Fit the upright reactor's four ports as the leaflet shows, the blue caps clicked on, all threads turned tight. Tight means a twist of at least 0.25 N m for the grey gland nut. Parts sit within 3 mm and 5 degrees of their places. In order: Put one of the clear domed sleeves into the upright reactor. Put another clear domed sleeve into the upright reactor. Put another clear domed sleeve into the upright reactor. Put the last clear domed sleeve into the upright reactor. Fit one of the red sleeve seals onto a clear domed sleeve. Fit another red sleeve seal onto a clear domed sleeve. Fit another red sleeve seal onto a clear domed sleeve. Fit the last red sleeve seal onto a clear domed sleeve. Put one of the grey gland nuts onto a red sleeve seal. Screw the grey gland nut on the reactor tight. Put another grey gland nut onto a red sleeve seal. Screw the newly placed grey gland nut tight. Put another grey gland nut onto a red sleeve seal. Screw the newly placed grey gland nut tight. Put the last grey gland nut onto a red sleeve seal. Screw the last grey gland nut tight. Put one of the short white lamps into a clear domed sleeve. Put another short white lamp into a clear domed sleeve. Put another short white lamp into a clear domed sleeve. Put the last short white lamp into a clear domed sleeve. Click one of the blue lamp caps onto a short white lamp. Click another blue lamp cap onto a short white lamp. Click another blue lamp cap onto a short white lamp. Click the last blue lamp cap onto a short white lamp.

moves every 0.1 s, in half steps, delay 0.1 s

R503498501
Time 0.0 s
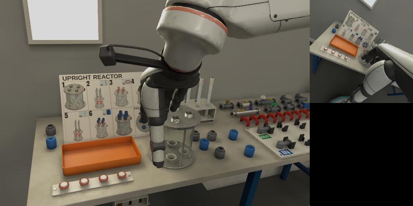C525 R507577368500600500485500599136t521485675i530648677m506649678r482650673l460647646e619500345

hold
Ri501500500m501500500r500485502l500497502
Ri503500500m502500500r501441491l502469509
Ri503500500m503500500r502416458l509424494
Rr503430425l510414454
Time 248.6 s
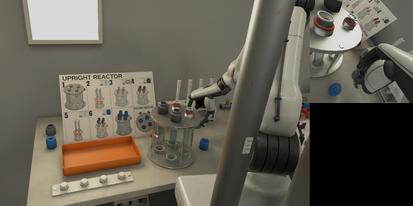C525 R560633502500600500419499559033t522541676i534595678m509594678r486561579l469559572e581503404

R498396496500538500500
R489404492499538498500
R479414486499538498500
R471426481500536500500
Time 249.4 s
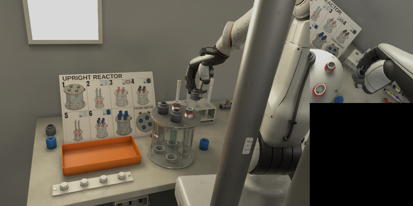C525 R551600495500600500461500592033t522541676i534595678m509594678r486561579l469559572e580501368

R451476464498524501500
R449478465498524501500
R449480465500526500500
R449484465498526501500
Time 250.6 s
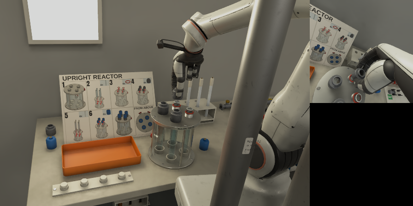C525 R532596482500600500498500600033t522540676i534595678m509594678r486561579l469559572e588502364

R502526499t500519495i498492498m500491497
R502536499
R502534499
R502528499
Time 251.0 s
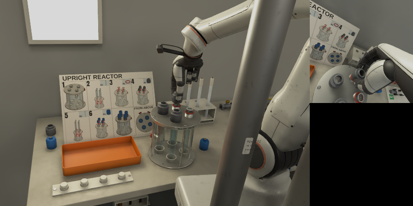C525 R532602482500600500498500600033t522540676i534595677m509594678r486561579l469559572e586502366

R501526497
R501518497
R502508499
Rt502521494i498489497m499488495
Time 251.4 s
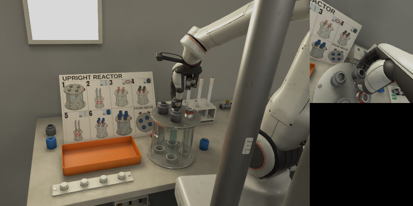C525 R532607482500600500498500600033t521541676i534595678m509595678r486561579l469559572e586501367

Rt502523493i498488497m499486495
Rt502525493i498487497
Rt502526492i498486496m500485495
R501502497498518501500t503528491i498485496m500484494
R501502497498544501500
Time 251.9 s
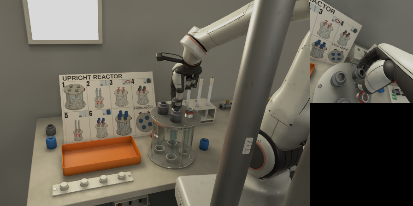C525 R532607482500600500498500600032t521541676i534595678m508595678r486561579l469559572e586501367

R499502498500558500500
R499502498499570498500
R500502500499586498500
R498502501499596498500
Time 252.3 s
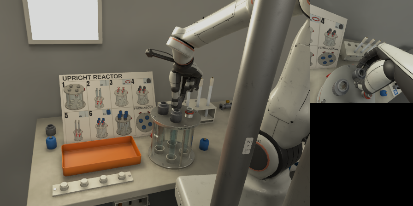C525 R532607482499600500539500592032t522541676i534595678m509594678r486561579l469559572e582500375

R498502501497598499500
R501502502497598499500
R501502502497598499500
R501502502497596499500
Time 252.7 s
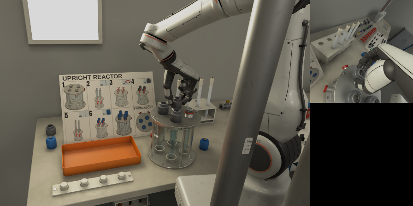C525 R531607482499600501594500533032t522541676i534595678m509594678r486561579l469559572e564503397

R503502501497596499500
R503502501497598499500
R503502501498598501500
R504502500498598501500
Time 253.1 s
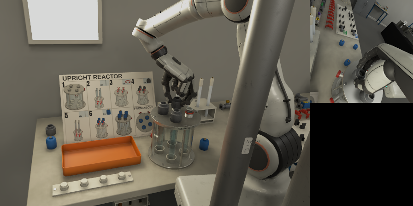C525 R531607483500600501595500470032t522541676i534595678m509594678r486561579l469559572e556508409

R504502500498600501500
R504502500499598503500
R506502499499596503500
R506502499499598503500
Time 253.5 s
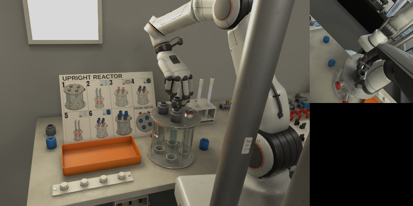C525 R531607483501600501549500413032t522541676i534595678m509594678r486561579l469559572e556514421

R506502499499600503500
R506500499499574503500
R505500497499536503500
hold
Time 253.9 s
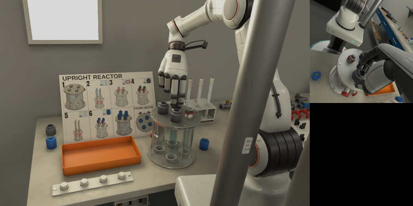C525 R532607483501600499484500401032t521541676i534595678m509594678r486561579l469559572e563513424

hold
R504500498501502502500t502522494i498489497m500488496
R504500498501504502500t501507498i499496499m500496499
Rt500499500i500501500m500501500
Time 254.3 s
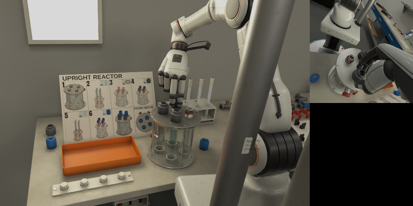C525 R532607483500600500479500402032t521541676i534595678m509594678r486561579l469559572e564513423

R504500498500504500500t500499500i500501500m500501500
Rt500499500i500502500m500502500
R502498499t500498500i500502500m500502500
R501486497501486502500t501496500i500504500m500504500
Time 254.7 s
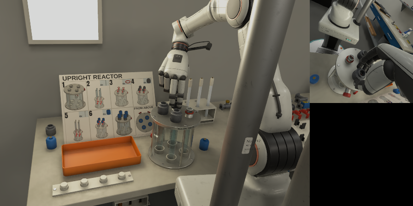C525 R532607483500600500477500403037t521538676i534597678m509596678r486561579l469559572e565513423

R500476496501466502500
R499480494500436500500t500497500i500501500r500499502l500499502
R500494496499410498500t500498500r500498506l501498505
R499500498501400497500r500498505l502496506
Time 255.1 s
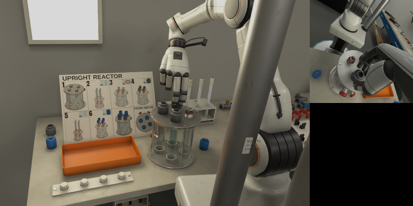C525 R532603483499600500513500401045t521534676i534600678m509600678r486560580l469559573e560513422

R499498498501400497500r500498509l501498507
R498496496499398498500r500500505
R501496497501400497500r500501505l500500505
R501496497501398497500r500500503
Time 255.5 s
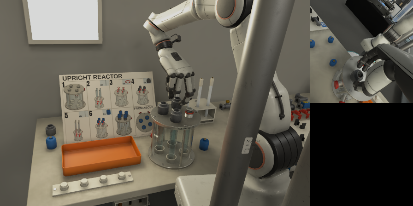C525 R532604483499600500572501431045t521533676i534600678m509600678r486558589l469556580e556511417

R501496497501398497500r500498504
R501496497501396497500r500499502l501500502
R501496497502398499500r500499502
R503496496502400499500
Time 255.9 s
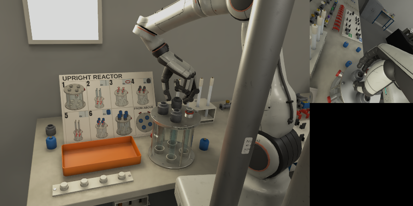C525 R532604483500600499599500511045t521533676i534600678m509600678r486557593l470556584e563503398

R503496496502398499500
R501496497501398502500
R503498496501402502500
R503510496503426501500
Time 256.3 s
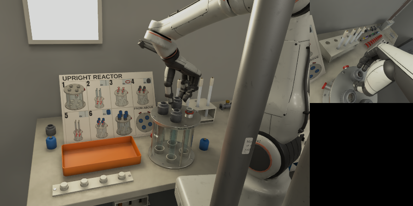C525 R532604483500600499570501571045t521533676i534600678m509600678r486557594l470556585e575500384

R501520497504454503500t500502500i500498500m500497500
R501516497504478503500t500504500i500496500m500495500
R502502499503496501500m500495500
R502498499t500503500i500496500m500495500
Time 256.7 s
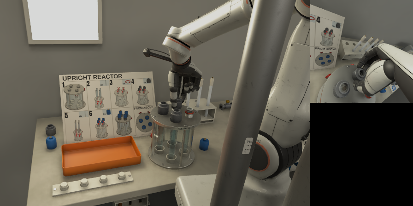C525 R532607482500600500537500593040t521536676i534597678m509597678r486557594l470556585e582500375

R502500499500504500500t500503500i500501500m500500499
R502500499500512500500t500499500i500501500m500499499
R502500499500522500500t501510498i499495499m500494498r500500498l500500498
R500500500500552500500t502521494i498488497m500488496r500500496l500500496
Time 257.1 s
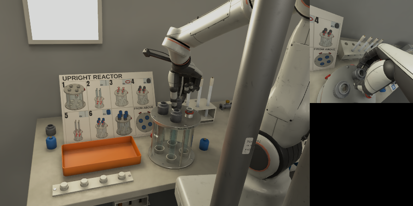C525 R532607482500600500541500591038t521537676i534597678m509596678r486557594l470556585e581500376

R500498500500586500500t503529491i498485496m500485495r500500496l501500496
R499500503500602500500r500500496l501501496
R499500503498606501500t503528491i498486496m499486495r500500496l501501496
R501498502498606501500r500500496
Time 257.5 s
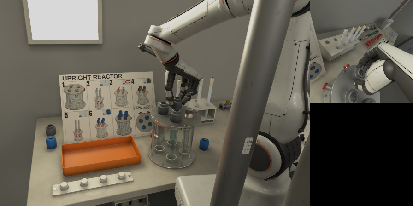C525 R532607482500600501584500554033t520540676i534594677m509593677r486557590l470556580e570501389

R501500502497608499500r500501496l500501497
R501500502497608499500t504528491r500501496l500501497
R504500503498608501500
R504500500499606503500r499501496l500501497
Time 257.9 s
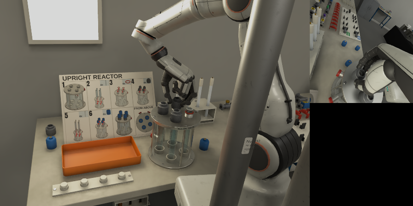C525 R531607482501600501597500476032t520540676i534594677m508593677r487557584l470558576e557507408

R504500500499608503500
R504500500499608503500
R504500500499606503500t505528491r500502499l500501499
R506500499499608503500
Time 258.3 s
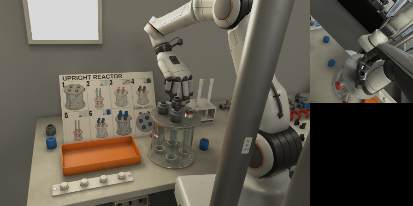C525 R531607483501600501539500408032t520540676i534594677m508593677r486558581l469559573e558514423

R506500499500604504500
R506500499500568504500r499502499
hold
hold
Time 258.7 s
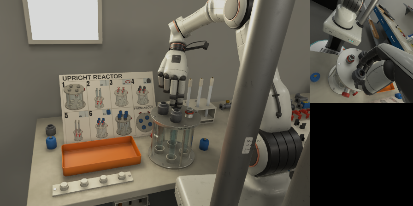C525 R532607483501600499481499402032t520540676i534594677m508592677r486560580l469559573e564513424

R504500498501500502500
hold
Rt504523493i498489497m500490496
Rt501509498i499496499m500496499
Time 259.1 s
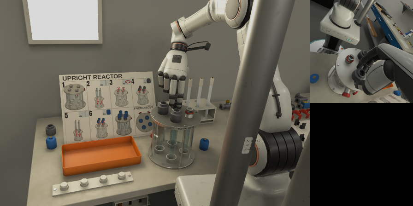C525 R531607483500600499480499402032t520540676i534594677m508593677r485561580l469560572e564513424

R504500498503502501500t500499500i500501500m500501500
R504500498503504501500t500499500i500501500m500501500
Rt500499500i500502500m500502500
R504500498500504500500t500498500i500502500m500502500
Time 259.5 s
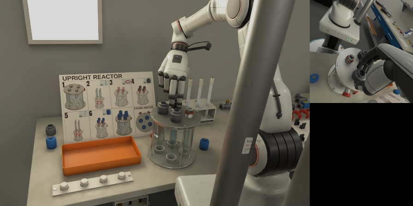C525 R532607483500600500478500402037t520537676i534596677m508595677r485561580l469560572e564512423

R504498498500502500500t500497500i500503500m500503500
R501486497500488500500m500503500
R500476496500468500500i500501500
R500482496500438500500t501499500r500499502l500499502
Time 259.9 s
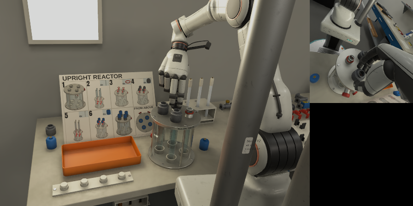C525 R532605483500600500488500401042t520535676i534599678m508598677r485561580l469560572e564512423

R501492497500412500500t501499500m501501500r501496505l500497504
R499498498499402498500t501498500i500501500r501497509l501497508
R499498498499400498500t501498501r501499505l500499505
R499498498501398497500m500501501r500500503l501500503
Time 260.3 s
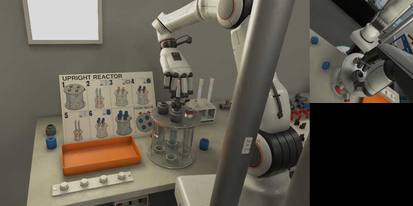C525 R532604483499600500547501412044t521534676i534599678m509599677r486557587l469556579e558513421

R501498497501398497500r499500503l501500502
R501496497501398497500m500501500l501500502
R501496497501400497500r500500503l500500502
R501496497501398497500r500500503l500500502
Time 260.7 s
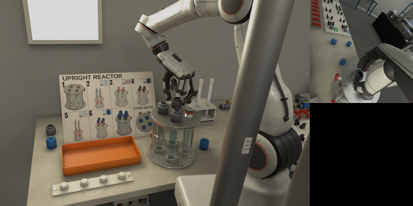C525 R532604482499600499598501479046t521532677i534600678m509600678r486558590l469557582e558507407

R501496497502398499500r500500503
R501496497503398501500l501500502
R503496496503398501500l501499501
R503496496502398499500l501499501
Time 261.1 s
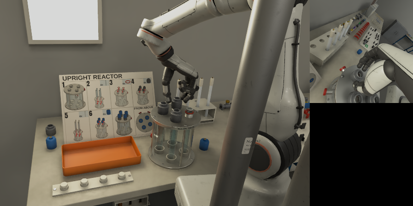C525 R532604482500600499589501546046t521532677i534600678m509600678r486558593l469556584e566502393

R503498496503402501500
R501508497503422501500
R502518499503450501500t500503500i500499501m500498501
R502516499503476501500t500506500i500497501m500496501
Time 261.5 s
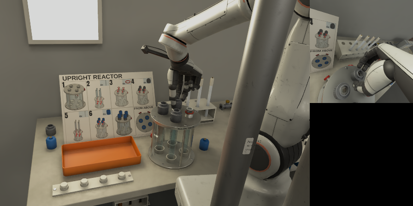C525 R532606482501600499542500591046t521532677i534600678m509600678r486557593l470556584e580500377

R502504499501496502500i500496500m500495500
R502498499501504502500t500505500i500494500m500494500
R502500499501504502500t500505500i500494500m500494500
R502500499500508500500t500504499i500498499m500498499
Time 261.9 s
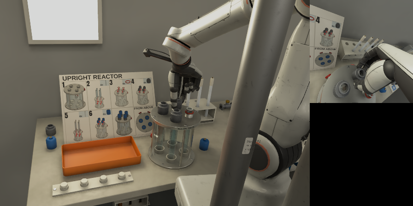C525 R532607482500600500538500592036t521538677i534596679m509595679r486557593l470556584e582500375

R501500497500520500500t501515496i499493498m500493497r500500497l500500498
R499500498500550500500t502526492i498488496m500488494r500500496l501500496
R500500500500582500500t503530490i497485496m499485494r500500496l501501496
R501500502500602500500t503530490i497483495m499484494r500500496l501501496
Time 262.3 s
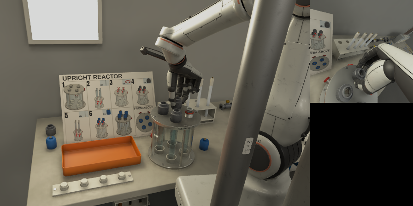C525 R532607482499600500563500578033t522541676i534595678m509594678r486557590l470556581e578500379

R501498502499606498500r500500496l501501496
R501500502497608499500r500501496
R503500501498608501500r500501496l500501497
R503500501498608501500r500501496l500501497
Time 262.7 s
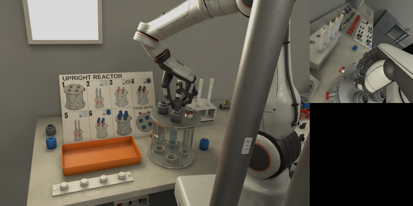C525 R531607482500600501600500498032t522541676i534595678m508594678r486558585l470557577e559505403

R503500501496606502500
R504500500496608502500t502530490r499501497l500501497
R504500500498608501500
R504500500498608501500r499502498l500501498
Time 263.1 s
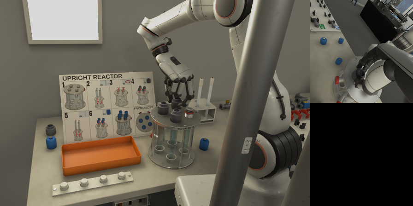C525 R531607483501600501574500433032t522541676i534594678m508593678r486559581l469558573e555511415

R506500499499608503500
R505500497500606504500
R505500497500604504500r500502499
R504500498500572504500
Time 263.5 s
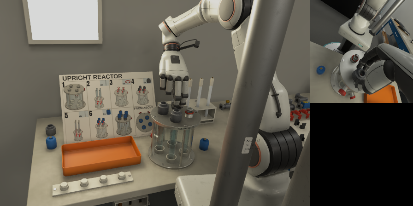C525 R532607483501600500492500400032t521540676i534594678m508593678r486560580l469559572e562513424

R504500498500528504500
hold
hold
R501500497501500502500t502519495i499491498m500491497
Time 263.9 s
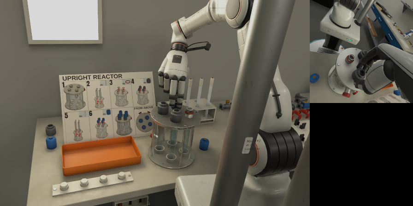C525 R532607483500600500479500402032t521540676i534594678m508593678r486561580l469559572e564513423

R501500497500502500500t500503500i500498500m500498500
R501500497500502500500t500499500i500501500m500501500
R504500498501502502500t500499500i500502500m500502500
R504500498501504502500t500499500i500502500m500502500
R502498499500502500500t500499500i500503500m500503500
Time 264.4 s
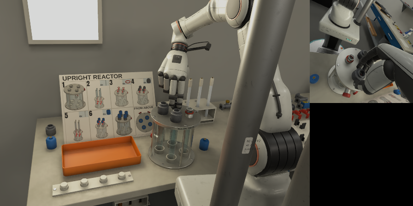C525 R532607483500600500477500403037t521537677i534596678m508595678r486561580l469559572e565512423

R501486497500486500500t500495500i499505500m500505500r500498503l501498503
R503476496501466502500i499503500m500504500r500496505l500498505
R503482496500436500500t501497500r500497509l501496506
R501494497500412500500r500500506l501498507
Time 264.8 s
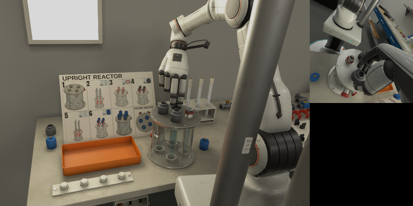C525 R532605483499600500489500401045t520533677i534600678m508600678r486559583l469557575e563513423

R497500499501402497500r500500504l501500505
R499498498501398497500r500500503l500501504
R501496497501398497500r500500503l501500503
R502496499501400497500r500500503l500500502
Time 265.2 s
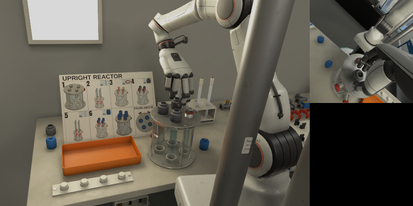C525 R531604483499600500557501418046t521533677i533600678m508600678r486558589l469556582e557512419

R502496499501400497500r500500503l501500502
R501498497501400497500r500499502
R501496497501400497500
R501496497502400499500
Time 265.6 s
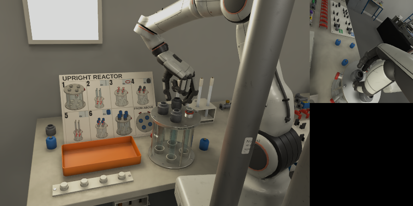C525 R532604482499600499599501489046t521533677i533600678m508600678r486557593l470556585e560505403

R501496497502398499500
R503496496502398499500
R504496498503400501500
R504498498501404502500
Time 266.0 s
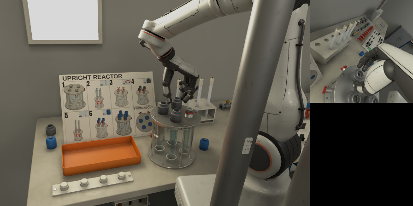C525 R532604482500600499578500562046t521533677i533600678m508600678r486557594l470556585e574500384

R503510496501428502500
R501518497503454501500t500504500i500497500m501497500
R500514500503478501500t500506500i500495500m501495500
Rm500495500
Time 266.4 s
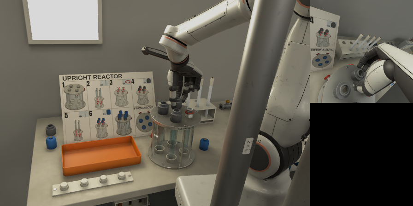C525 R532607482501600499542501591045t521534677i533599678m509600678r486557594l470556585e581500377

R502498499501504502500t500505500i500495500m500494500
R502498499501506502500t500501500i500499500m500499500
R502500499501510502500t501512497i499494498m500494497r500500498l500500498
R501500497500520500500t502523493i499489497m499489495r500500496l500500496
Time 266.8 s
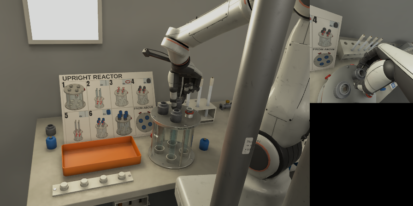C525 R532607482500600500543500590037t521538677i534596678m509596679r486557594l470556585e581500377

R500500500500552500500t503531490i498485496m499485494r500500496l501500496
R500498500500586500500t503529491r500500496l501501496
R501498502499602498500t503529491i498484496m500485495r500500496l501501496
R501500502499606498500r500500496
